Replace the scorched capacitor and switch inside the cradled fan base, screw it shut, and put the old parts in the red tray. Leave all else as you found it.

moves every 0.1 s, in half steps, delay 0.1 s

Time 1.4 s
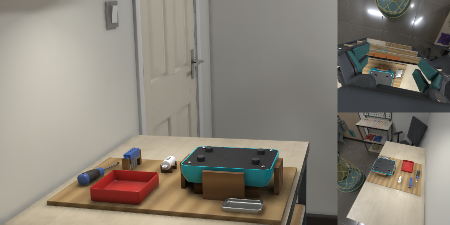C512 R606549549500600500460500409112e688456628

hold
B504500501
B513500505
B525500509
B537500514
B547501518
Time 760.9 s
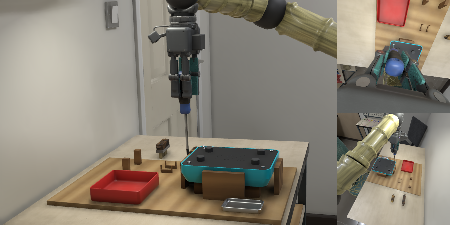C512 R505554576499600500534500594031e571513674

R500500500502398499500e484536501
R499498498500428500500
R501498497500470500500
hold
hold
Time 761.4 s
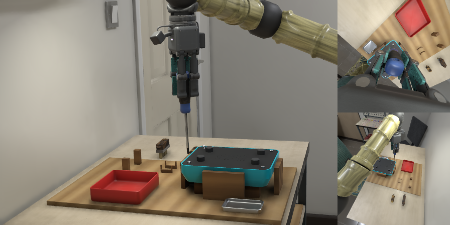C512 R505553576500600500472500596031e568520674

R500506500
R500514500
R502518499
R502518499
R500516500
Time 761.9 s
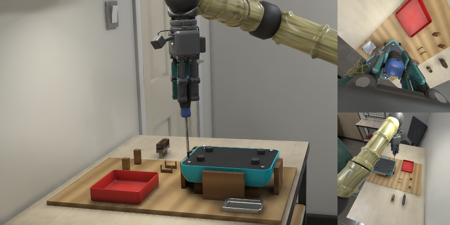C512 R505557575499600500473500596031e568521675

R500514500
R500510500
R500506500500506500500
R500506500500542500500e502496499
R500506500500582500500
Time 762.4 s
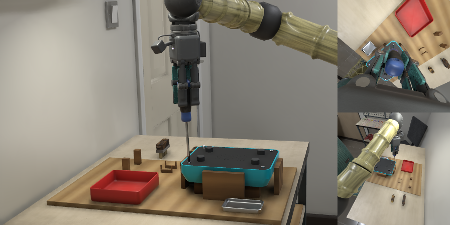C512 R505559576499600500478500598031e568522675

R500506500499600498500e510476499
R502506499499604498500
R502506499499604498500e513468496
R501506497500608500500e513470496
R501506497500608500500
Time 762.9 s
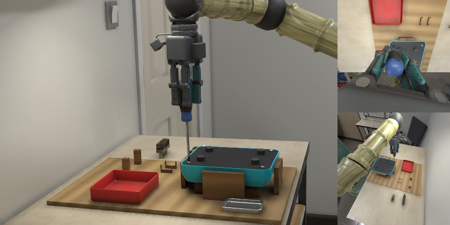C512 R505559576500600500558500582031e571514675

R499506498499608498500e515466493
R501506497500610500500
R501506497500608500500e518462490
R501506497500608500500
R499506498500608500500e518460484
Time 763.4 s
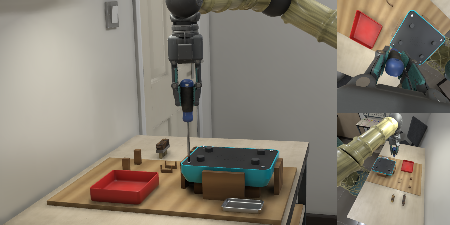C512 R506559575500600500599500485031e576504673

R499506498500610500500
R499506498500610500500e518458477
R499506498501610497500
R499506498501610497500e521456472
R499506498502610499500
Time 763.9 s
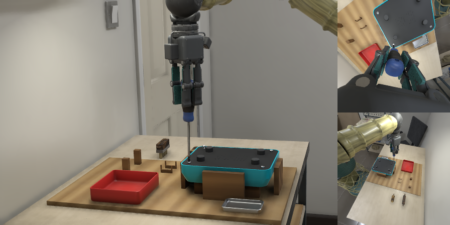C512 R506559575500600500539500408031e582492667

R499506498502614499500e523452465
R499506498500614500500
R499506498500614500500e526450458
R499506498502616499500
R499506498502618499500e528450445
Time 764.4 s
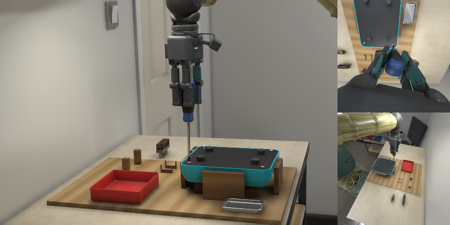C512 R506559575500600500447499415031e589479658

R498506501502620499500
R498506501500620500500e532450435
R501506502502620499500
R500506500502606499500e530458431
R500506500502560499500
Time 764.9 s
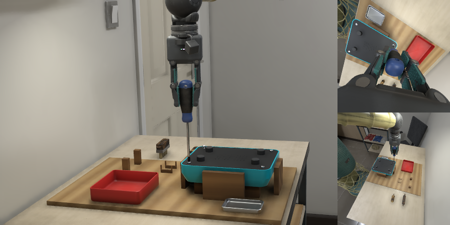C512 R505559575500600499402500519031e598465642

R501506502502520499500
hold
hold
R500492500
R500482500502492499500
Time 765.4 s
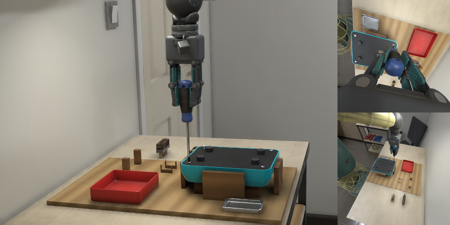C512 R506559575499600499407500536031e600462638

R500482500502450499500e487516531
R500490500500406500500e472538562
R499498503499386498500e466548570
R498500501499382498500e465552566
R501498497500382500500e465552560
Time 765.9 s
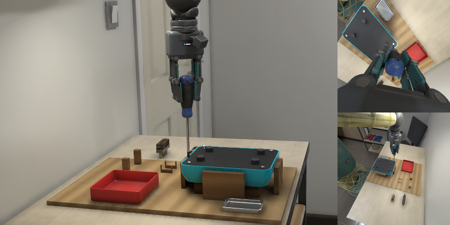C512 R505556575500600500402500478031e596468647

R501498497500382500500
R500498500500384500500e469552548
R500498500500386500500
R500498500500386500500e470552539
R499496498500386500500
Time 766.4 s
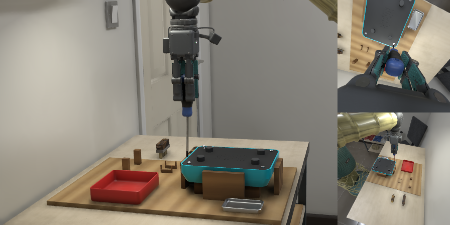C512 R505556575500600500475500403031e587482661

R500498500500390500500e472550530
R500498500500392500500
R500500500500392500500e476546523
R501498497500392500500e475548519
R499498498500392500500
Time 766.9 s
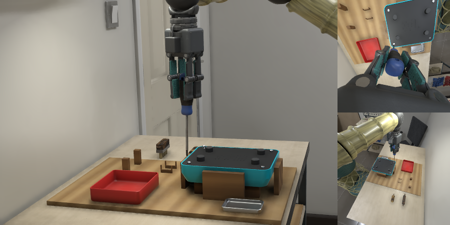C512 R505555575500600500571500429031e580495669

R500498500500392500500e480542515
R502498499501392502500
R500498500500392500500e480542511
R499498498500394500500
R500498500500392500500e482540508
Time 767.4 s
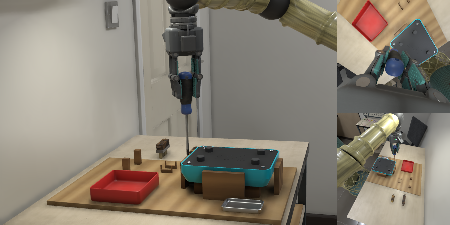C512 R505554575500600500594500533031e575506673

R502496499500394500500e481540506
R500498500501394502500
R500500500501396502500e484534503
R499498498500396500500
R500498500500398500500e485534500
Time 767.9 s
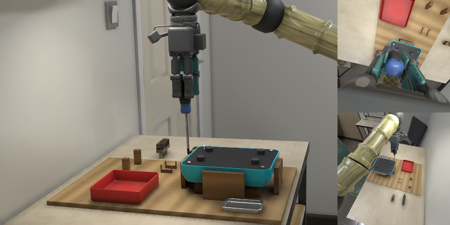C512 R505554575499600500533500594031e570516674

R500498500500410500500
R500498500500448500500
hold
hold
hold
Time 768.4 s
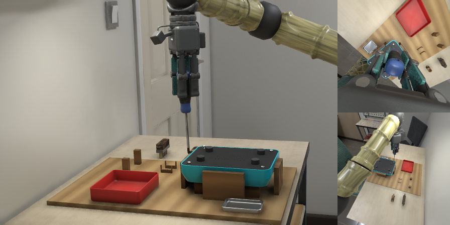C512 R505553575500600500472500596031e568521674

R499508498
R499516498e503494501
R500518500e507484502
R502516499e507486502
R502516499e504492501
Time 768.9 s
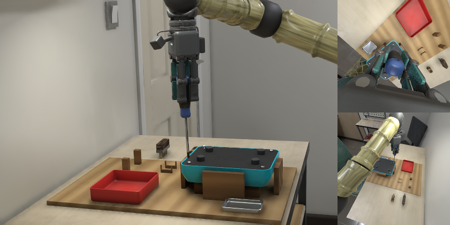C512 R505557575500600500473500596031e569520675

R500514500e501500502
R500508500e499504503
R502506499500508500500e500502500
R500506500500542500500e507490502
R500506500500582500500e510478499
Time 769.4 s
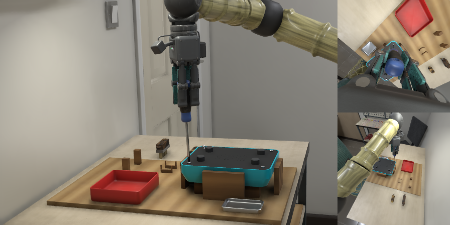C512 R505559575500600500475500597031e569519675

R500506500499602498500
R502506499499608498500e515466495
R502506499500608500500e515468495
R502506499500608500500
R500506500499608498500e516462491
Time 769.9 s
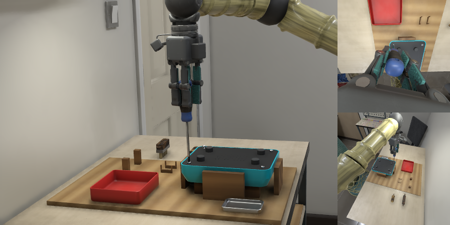C512 R505559576500600500567500574031e573510674

R501506497500610500500e515464489
R501506497500610500500
R501506497500610500500e518458484
R501506497500610500500
R499506498500608500500e518458477
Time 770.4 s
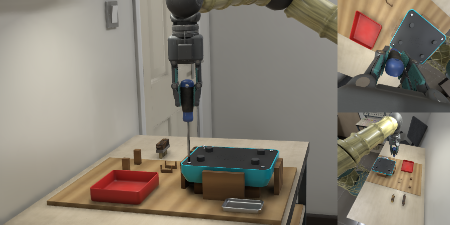C512 R506559575500600500600500492031e578499671

R499506498501608497500
R499504498499610498500e521456472
R501504497500612500500e522454470
R501504496502614499500
R499504496501614497500e524450459
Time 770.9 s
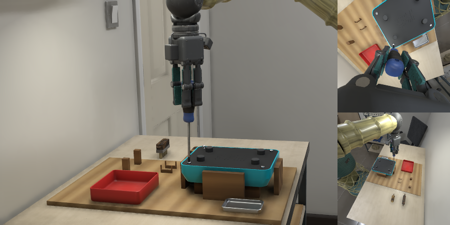C512 R506559575499600500536500407031e584487665

R499504496500616500500e524452459
R499504498500618500500
R498504501500604500500e527456453
R497504499500574500500
R499500498500474500500
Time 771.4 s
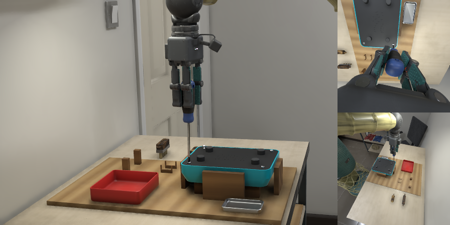C512 R506559574500600500442500418031e592474653

hold
hold
R500500500
hold
R500500500500502500500
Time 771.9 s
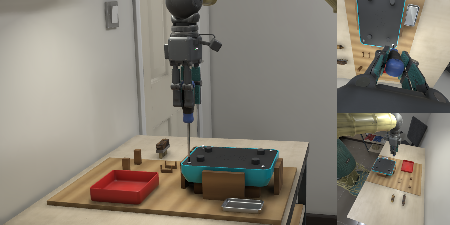C512 R506559574500600500457500410031e591475654

R500502500500510500500
R500502500500516500500e501494496
R499502498500520500500
R500502500500522500500
R500502500500522500500
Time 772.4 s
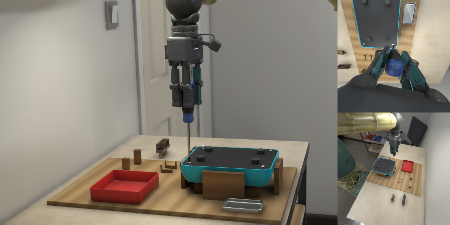C512 R506559574500600499445499416031e592473653

R500502500500520500500
R499502498500522500500e503494491
R499502498500522500500
R500502500500518500500
R500500500500496500500
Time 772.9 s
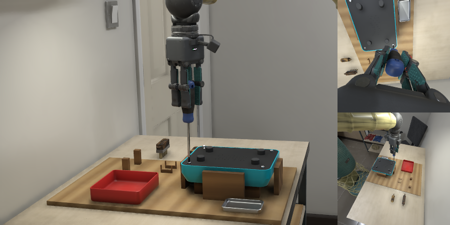C512 R506559574500600500433500426031e593471650

hold
hold
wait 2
R500498500
R500496500
R500488500
